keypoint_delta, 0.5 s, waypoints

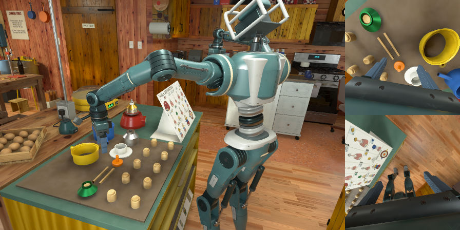R 289 191 1390, 0 100 0, 83 0 56, 110. L -285 443 774, 0 100 0, -50 0 87, 81. Base. Camera 566, 1 36 93, 100 -3 0

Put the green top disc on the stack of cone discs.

R500500500 L488561346482501484519500512 B500500500
